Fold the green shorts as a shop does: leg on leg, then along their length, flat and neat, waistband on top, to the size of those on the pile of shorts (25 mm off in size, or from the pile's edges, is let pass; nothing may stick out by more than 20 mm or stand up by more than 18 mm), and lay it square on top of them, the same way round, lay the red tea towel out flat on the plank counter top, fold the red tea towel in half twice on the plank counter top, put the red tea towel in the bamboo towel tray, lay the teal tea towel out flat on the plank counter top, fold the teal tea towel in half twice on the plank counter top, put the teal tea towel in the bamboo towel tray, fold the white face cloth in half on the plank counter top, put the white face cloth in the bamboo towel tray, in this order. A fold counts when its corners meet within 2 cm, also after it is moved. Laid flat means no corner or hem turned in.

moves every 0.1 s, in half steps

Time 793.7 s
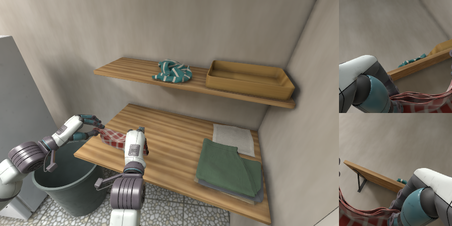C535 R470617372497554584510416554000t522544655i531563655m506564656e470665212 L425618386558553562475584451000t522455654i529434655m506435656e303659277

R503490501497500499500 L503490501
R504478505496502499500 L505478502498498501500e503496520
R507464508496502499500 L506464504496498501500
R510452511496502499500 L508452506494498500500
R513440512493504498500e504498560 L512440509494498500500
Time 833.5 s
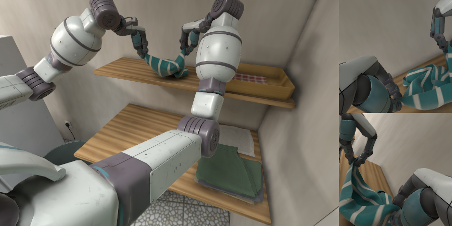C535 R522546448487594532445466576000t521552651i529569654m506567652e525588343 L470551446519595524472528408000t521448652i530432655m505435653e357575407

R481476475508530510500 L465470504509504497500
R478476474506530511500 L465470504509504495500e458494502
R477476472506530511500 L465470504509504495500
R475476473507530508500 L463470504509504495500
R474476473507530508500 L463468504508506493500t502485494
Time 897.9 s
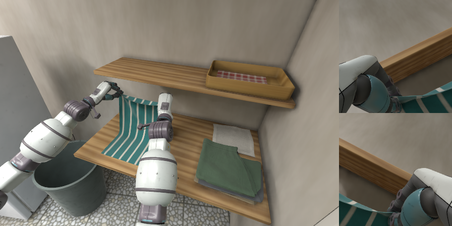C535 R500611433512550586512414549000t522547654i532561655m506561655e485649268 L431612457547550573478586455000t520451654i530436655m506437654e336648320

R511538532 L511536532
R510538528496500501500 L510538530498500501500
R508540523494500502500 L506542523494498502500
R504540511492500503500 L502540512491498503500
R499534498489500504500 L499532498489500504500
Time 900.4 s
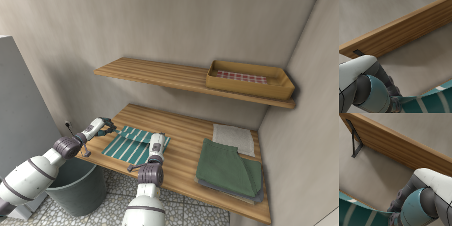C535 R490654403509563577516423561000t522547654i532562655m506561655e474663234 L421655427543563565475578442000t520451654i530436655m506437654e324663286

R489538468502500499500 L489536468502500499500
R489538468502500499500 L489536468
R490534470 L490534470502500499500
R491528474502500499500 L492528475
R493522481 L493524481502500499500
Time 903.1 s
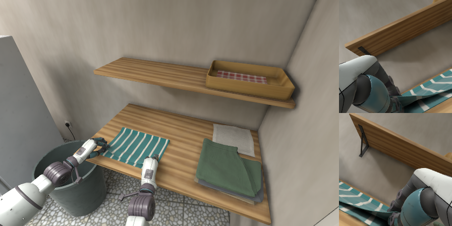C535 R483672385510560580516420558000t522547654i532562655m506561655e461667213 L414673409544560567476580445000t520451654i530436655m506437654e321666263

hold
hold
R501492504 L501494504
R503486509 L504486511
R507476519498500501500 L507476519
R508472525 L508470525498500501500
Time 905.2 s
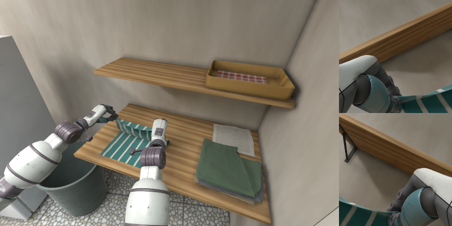C535 R493637413509564576517424562000t522547654i532562655m506561655e480659246 L424638437543564564474576441000t520451654i530436655m506437654e326658300

R512458534e529478541 L512460534
R511464532e528478537 L511464532
R512468528498500501500e520480533 L510466528498500501500
R507474521 L508474523
R505482515 L505482515
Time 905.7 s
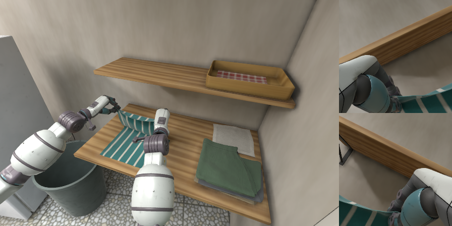C535 R496629421509565576517424563000t522547654i532562655m506561655e485654255 L427630445543565563473576440000t520451654i530436655m506437654e329653310

R503492508 L503492508
hold
hold
hold
hold
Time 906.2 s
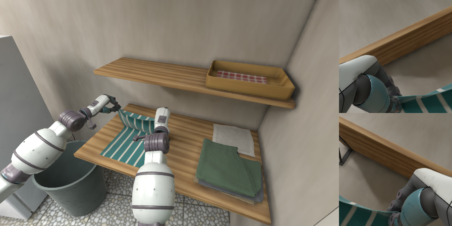C535 R496628421509565576517424563000t522547654i532562655m506561655e486653257 L427629445543565563474576440000t520451654i530436655m506437654e329653311

hold
hold
hold
R498506494 L498506494
R496512489 L496512489
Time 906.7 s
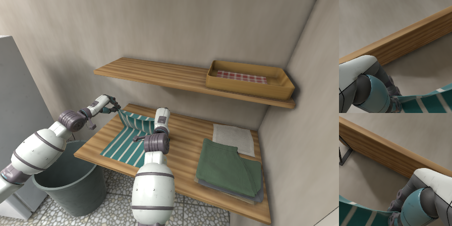C535 R496629421509565576517424563000t522547654i532562655m506561655e486653256 L427630445543565563474576440000t520451654i530436655m506437654e329653311

R494520483 L493520481
R492522477 L492522477
R490528472 L491530474
R490532470 L490534470
R490534470 L489534468
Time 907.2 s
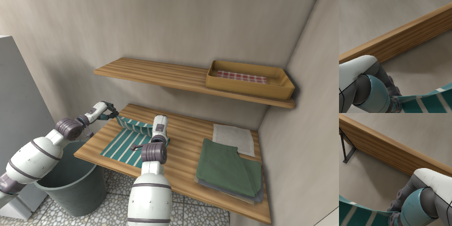C535 R493636414509565576517424563000t522547654i532562655m506561655e483657249 L424637438543565563474576440000t520451654i530436655m506437654e327656303

R489536468 L489534468
R489534468 L490536470
R489534468 L489536468
R489534468502500499500 L489534468502500499500
R489536468 L487534469
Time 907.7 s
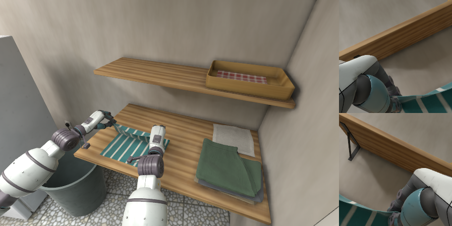C535 R491644406509564576517424563000t522547654i532562655m506561655e478661239 L422645430543564563474576441000t520451654i530436655m506437654e324660293

R489536468502500499500 L489536468502500499500
R489534468 L490534470
R487536469502500499500 L491536469502500499500
R490536470 L489534468
R490536470502500499500 L489536468502500499500
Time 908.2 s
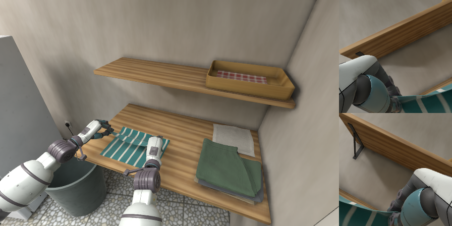C535 R488654397509563577517423561000t522547654i532562655m506561655e473664229 L418655421543563565474577442000t520451654i530436655m506437654e322663282

R491534467 L489536468502500499500
R489536468502500499500 L489536468502500499500
R490534470 L490534470502500499500
R488534472502500499500 L491534474502500499500
R490528476502500499500 L492530475
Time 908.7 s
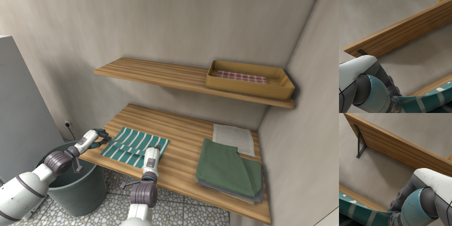C535 R485662389509562578516422560000t522547654i532562655m506561655e467666220 L416663414544561566475578443000t520451654i530436655m506437654e321665271

R493522481 L493524481502500499500
R497516486 L495516487
R499510492
L499502498
hold
hold
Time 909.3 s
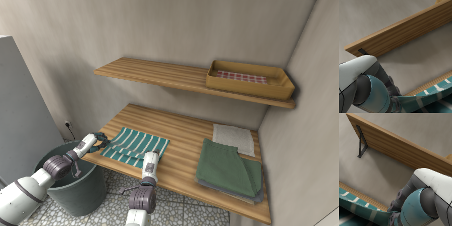C535 R484665387510561578516421560000t522547654i532562655m506561655e465666216 L415666411544561566475579444000t520451654i530436655m506437654e320666267

hold
R499502498 L499502498
R499506496 L499506496
R497512492 L497512492
R496514489 L496514489
R494518487502500499500 L495518487
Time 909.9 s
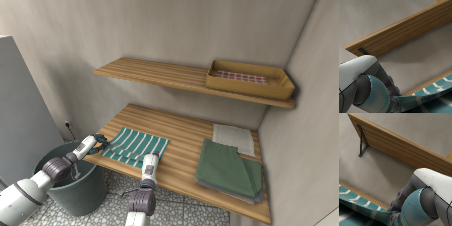C535 R484668385510561578516421560000t522547654i532562655m506561655e464666215 L414669409544561566475579444000t520451654i530436655m506437654e320666266

R493518486 L495518485
R495518485 L495518485502500499500
R495514487502500499500 L495514487
R497512491 L497514491502500499500
R497510492502500499500 L495510493
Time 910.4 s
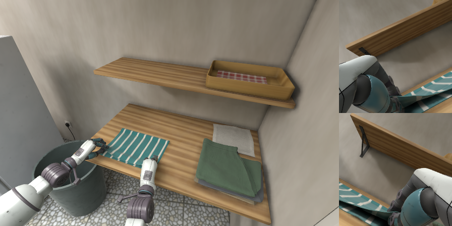C535 R482671382510560579515420559000t522547654i532562655m506561655e461667211 L413672406544560567475580445000t520451654i530436655m506437654e320666261

hold
hold
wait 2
R499498503 L501498502t503478492
R499496504t501517495i497491496m500496497 L501496504t503482494i499512495m500504498
R501494504t500507498i498502500m500503499 L503494503t502493497i500503498m500499499
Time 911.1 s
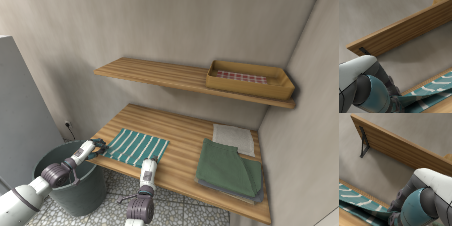C535 R482671382510560580515420558000t521546654i531562655m506561655e460667211 L413672406544560567476580445000t520451654i530436655m506437654e320666261

R501494504t500505499i499503500m500504499 L503496503t501497499i500501499m500499500
R501494504t501501499i500506500m500508500 L501494504t502502499i500497499m500496500
R501494504t502505499i500509501m500504500 L501494504t502500499i500499499m500498501
R501496504t502501499i500512500m500504500 L501494502t502503499i500496499m500494500
R501496502t501496499i500510498m500505500 L501496502t502507499i500492499m500493500
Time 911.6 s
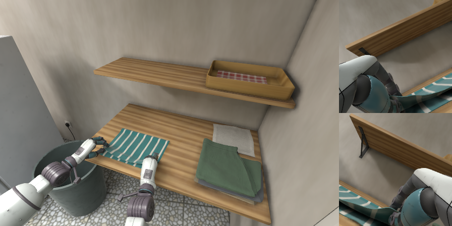C535 R483670383510560580515420558000t521549653i530571655m506568654e461667212 L414671407544560567476580445000t521452653i530432654m506432654e320666262

R501498502t500491500i500506499m500508500 L501496502t501511500i500489500m500491500
Rt500489501i500506500m500510501 Lt500511500i500490500m500490500
Rt500491501m500508501 Lt499507501i500494501
Rm500505500
hold
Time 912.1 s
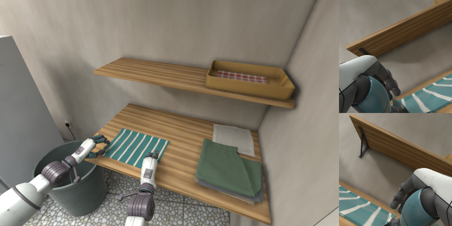C535 R483670384510560580515420558023t521536654i530580655m506580655e461667212 L414671407544560567476580445025t521465653i530419655m506420654e320666262

hold
R499500496 L499500496t500501500i500499500m500499500
R497500492t500499500i500501500 L497500492
R495498487498500501500t500497500i500503500m500502500 L495498487t500502500i500498500m500498500
R494496483t500499500i500501500m500501500 L494496483498500501500t500501500i500499500m500499500
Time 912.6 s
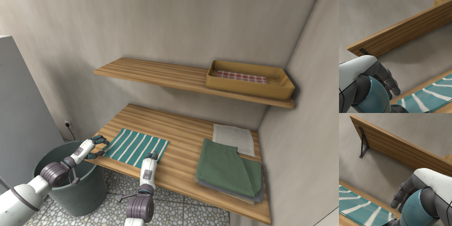C535 R482670382510560579515420558026t521535653i530581655m506581654e461667211 L413670406544560567476580445027t521466653i530418655m506418654e319666261

R492494477496500501500t500496500i500503500m500503500 L493496479496500501500t500503500i500497500m500497500
R492492475494500502500t500499500i500501500m500501500 L492494477494500502500t500501500i500499500m500499500
R489492474492500503500t500497500i500503500m500503500 L493492473492500503500t500503500i500497500m500497500
R492490475492500503500 L493490473491500503500
R493484481487500505500 L493484479489500504500
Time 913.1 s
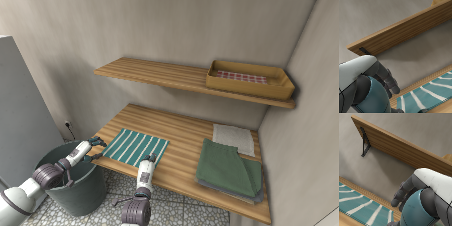C535 R480668375509565576517424563034t521531653i530585655m506585654e461666205 L411669399543565563474576440034t521469653i530415655m506415654e316666257

R495480487483500506500 L495478487485500505500e472492518
R497474492483500506500 L498476494483500506500e474492528
R501476496485500505500 L499476496483500506500
R501478497487500505500 L501478497487500505500
R499484498491500503500 L499482498491500503500
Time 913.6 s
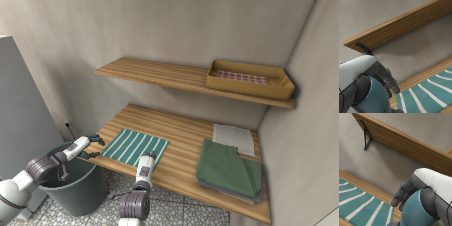C535 R479662373505575566521434573034t521531654i530585655m506585654e468665206 L410663397539574554471566431035t521470653i530414655m506414654e311664262

R497490499 L499490498
R500496500498500501500
hold
hold
R500500500
hold
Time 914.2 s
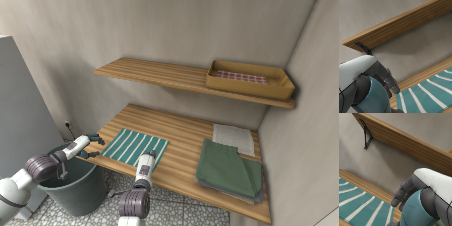C535 R479661373505576565521436574034t521531654i530585655m506585654e469665207 L410662397539575553470565430035t521470653i530414655m506414654e310664263

R500500506 L503500503499500503500
R503502520497496499500 L508502506
R506502536493494498500 L515502507495500504500
R511504551491492499500e565484554 L520506510494500506500
R513504563489488498500e576476567 L525504512493500509500
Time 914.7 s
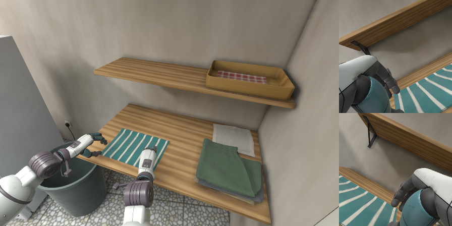C535 R480662381503579562517439577034t521531654i530585655m506585654e477663214 L413663398536578550468561428035t521470653i530414655m506414654e313664266

R514506571488486496500e582470579 L531506515491500510500
R514504578486486496500e579464587 L533506516489500510500
R515508580487486498500e575460588 L531510517489500510500
R515504580487486498500e569454590 L533504516491500510500
R514508578486486496500 L533506516491498510500
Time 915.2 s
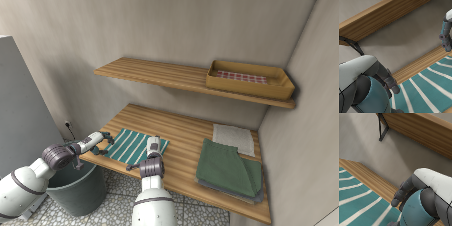C535 R484664401499586552505449586034t521531654i530585655m506585654e496654237 L422665402529586543463551423035t521470653i530414655m506414654e321665276

R515504580486486496500 L534504518491498510500
R515506580486486496500 L533506516489500512500
R515506580487486498500 L533506516489500510500e527490548
R513506580487486498500 L533506516491500510500e512484559
R513504576489486498500 L529506517491500510500e508482559
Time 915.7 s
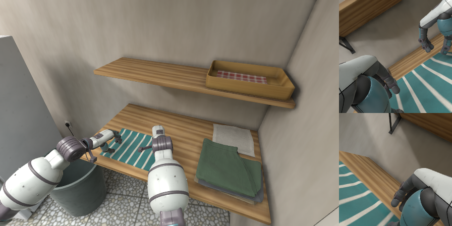C535 R488666421496591540493459591034t521531654i530585655m506585654e506640261 L430667406520591535459541418035t521470653i530414655m506414654e329663287

R511504568489488498500 L526506514491500510500e516486547
R511502556490490497500 L523504511492500507500
R509502544493492498500 L519502506495500504500
R505500526496494499500 L510500505497500503500
L505500502
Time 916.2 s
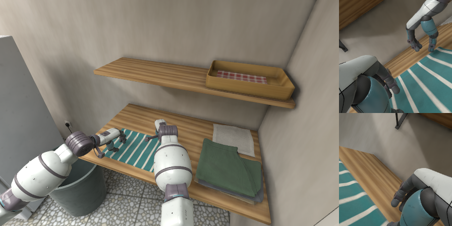C535 R490667432495594534485466593034t521531654i530585655m506585654e508629277 L434668408515594530457534416035t521470653i530414655m506414654e334661295

R501500502
R500500500
hold
R500502500 L500502500
R500508500 L500506500
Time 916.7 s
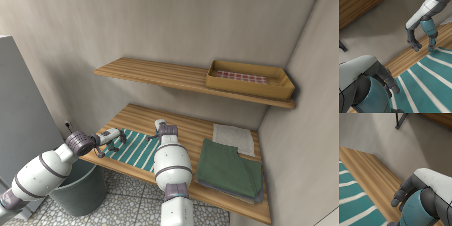C535 R490667432495594534485466593034t521531654i530585655m506585654e508629277 L435668408515594530457534416035t521470653i530414655m506414654e334660295

R500512500 L500512500
R500516500 L500516500
R500518500 L500520500
R498520501 L500520500
R500518500 L500518500
